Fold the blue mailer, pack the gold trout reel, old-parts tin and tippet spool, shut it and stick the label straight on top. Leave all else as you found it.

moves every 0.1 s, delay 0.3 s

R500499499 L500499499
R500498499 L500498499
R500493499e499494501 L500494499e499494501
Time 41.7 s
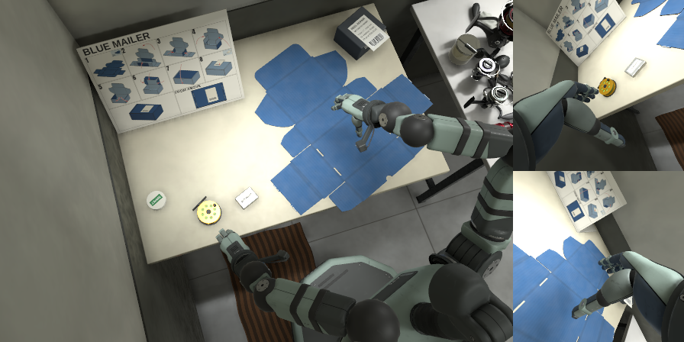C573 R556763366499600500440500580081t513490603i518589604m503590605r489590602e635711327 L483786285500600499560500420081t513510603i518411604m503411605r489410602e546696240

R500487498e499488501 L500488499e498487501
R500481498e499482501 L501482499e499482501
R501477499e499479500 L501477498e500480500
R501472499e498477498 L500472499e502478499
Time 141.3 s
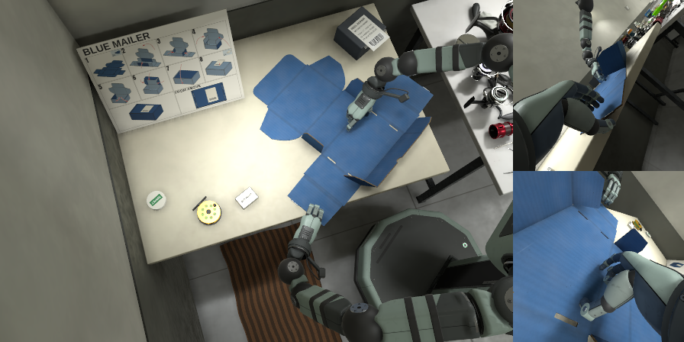C573 R576816387508599491423501436041t512502598i513576599m505537562r492534555e643726393 L539816311523582552467557425035t513485605i517437605m503437605r490436602e552742239

Ri500504501 L508490511
L507482510
L507472511499500500500t500498500
L509464513497500501500
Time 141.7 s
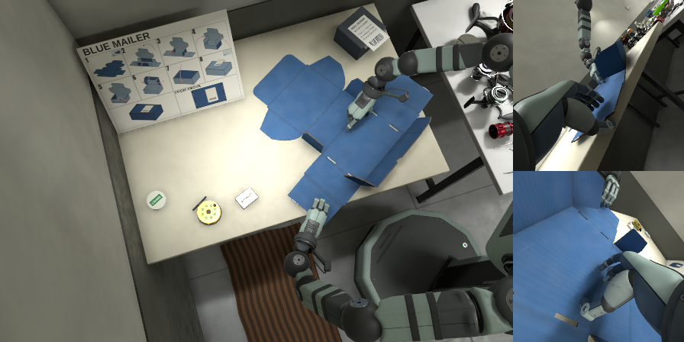C573 R576816387508599491423500436041t512502598i512576600m505537562r492534555e644726393 L544815315523582552467557425037t512486605i517437605m503437605r490436602e552741241

L512461517495500502500e496454499
L516461520493500502500t500498499e499454501
Ri499505501 L519465524491500503500
L522468528490500504500
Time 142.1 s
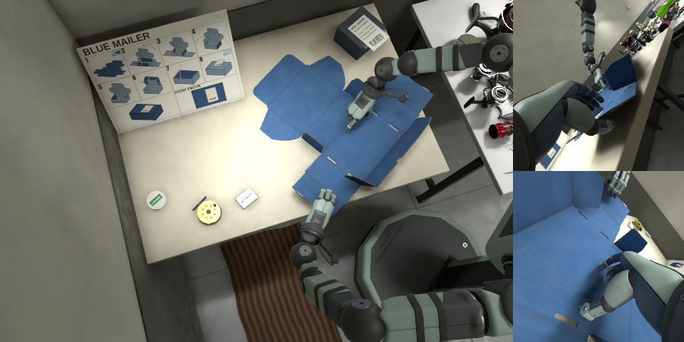C573 R576816387508599491423501436041t512502599i513576599m505537562r492534555e643726393 L547802320522584550466555423036t512485605i517437605m503437605r490436602e549728241

L525473531489500505500t501498500
L526478533488500505500
Ri500505501 L528485535488501505500
L529491537488500505500
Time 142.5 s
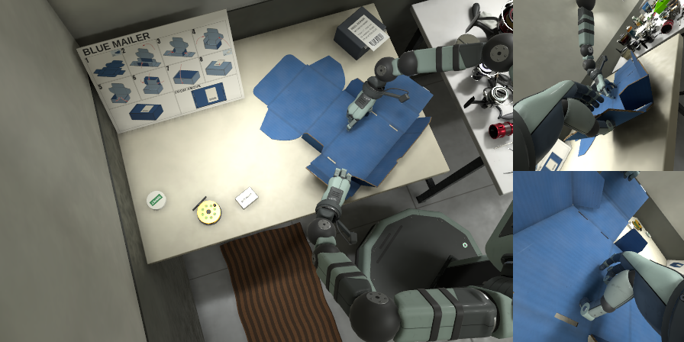C573 R576816387508599491423501436041t512503599i512576599m505537562r492534555e644726393 L556788329517591539464543417036t512485604i517437605m503437605r490436602e550708244

L530497538489500504500
L530503538490500504500
L529510536490500504500
L526514533491500504500t500498500e516503542
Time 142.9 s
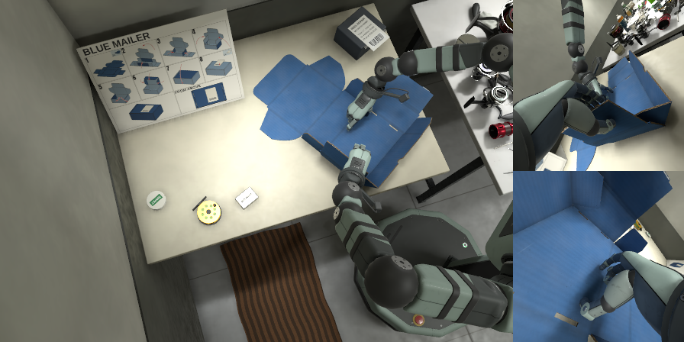C573 R576816387508599491423501436041t512503599i513576599m505537562r492534555e643726393 L568782343510597522461524411035t513485604i517437605m503437605r490436602e555694260

L514508518
Rt499498501 L498497499
Rt498497501 L483489482503500499500
L475486472504500498500
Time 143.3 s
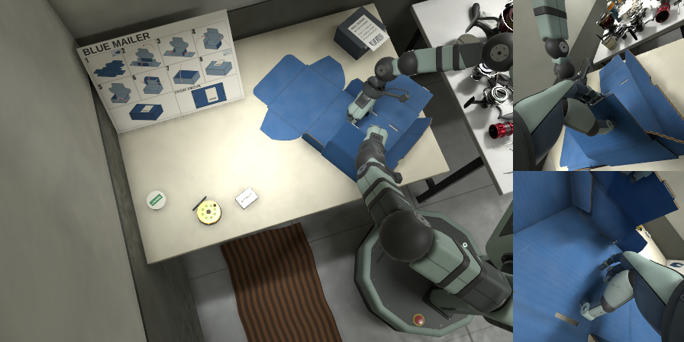C573 R576816387508599491423501436041t512503599i513577599m505537562r492534555e643726393 L580786357504600508460509409037t512486604i517437605m503437605r490436602e562691279

L471488467505500498500
L470492466504500498500
L469497466503500498500
L470498468502500498500t500499500
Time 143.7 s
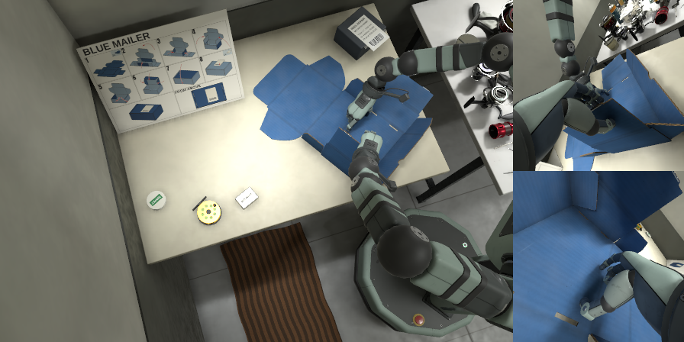C573 R576816387508599491423501436041t512503599i513576599m505537562r492534555e643726393 L572781348505599512460513409035t513484604i517437605m503437605r490436602e560689272

L475491473500500499500t500501500
L482480481498500501500
Ri500505500 L501474503497500502500
L519474523496500501500
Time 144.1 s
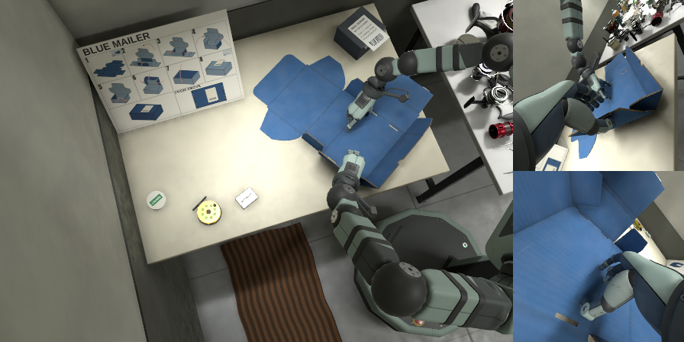C573 R576816387508599491423501436041t512503599i513576599m505537562r492534555e643726393 L559779334508598517461519410034t513483604i517437605m503437605r490436602e556689256

Rt499497501 L519484523
L508495511
Ri500505501
L498500500500500500500
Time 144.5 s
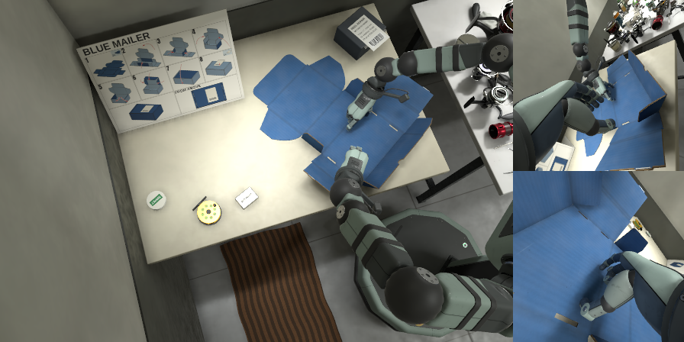C573 R576816387509599491423501436041t511502599i513576599m505537562r492534555e643726393 L562768336506599513460515409035t513484604i517437605m503437605r490436602e560682254

L498501503
L490504516498497501500
L481507530496494502500
L480508535495492502500
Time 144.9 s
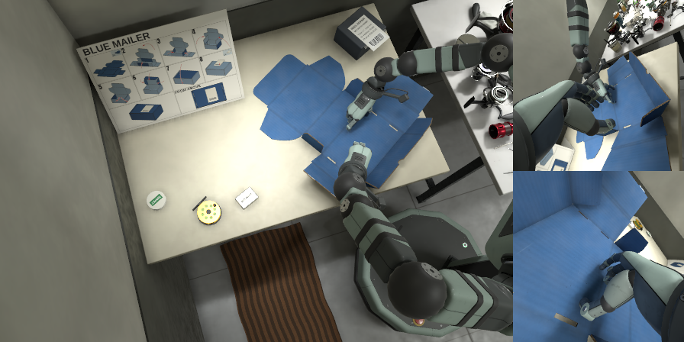C573 R576816387509599492423502436042t512502599i513576599m505537562r492534555e643726393 L562768337506599513460514409035t513484604i517437605m503437605r490436602e561681256

R507515500 L486507531495490501500
R509499500i499506502 L493505521496487501500
R511478500 L499503511497484501500e503499508
R509459498t501500500 L505501505498483501500e504496504
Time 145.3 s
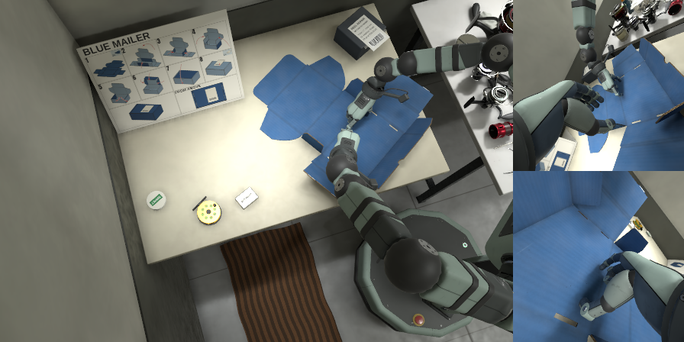C573 R576816387509599492423501436042t512502599i513576599m505537562r492534555e643726393 L555771348503600507469508405035t513484604i517437605m503437605r490436602e561683266

R508448498t502502499i501496499 L508499502499483501500
R511452499i501495499 L509500502498483501500
R514458501500500501500 L508503503498483500500
R525474504498501504500i500498500 L509506506498483500500
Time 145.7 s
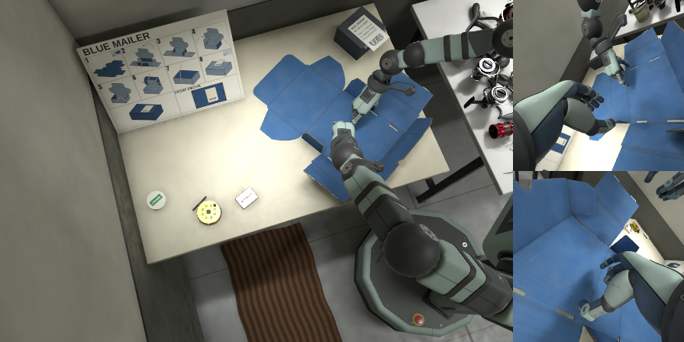C573 R579805387511599491423502436046t511500599i512582601m505537562r492534555e647717395 L555773354501600503492503400035t513484604i517437605m503437605r490436602e563683270

R538488506497501507500i500499500 L511509509498485500500
R548496506496501509500e554500519 L517518514499489501500
R551499506496501510500 L523528518499493501500
R551500506497502510500 L524535521500496500500
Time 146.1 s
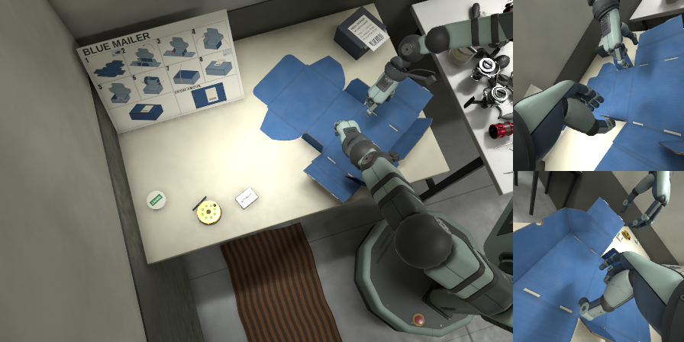C573 R587790388506599490422498437042t513502599i513577600m505537562r492534555e658703399 L558774355501600500517500401035t513484604i517437605m503437605r490436602e567680275

R550501505497502509500 L523535521501496500500
R550501505496501509500 L515523513
R551501505497501509500 L506508504
R550503505498501508500 L501500498500500500500
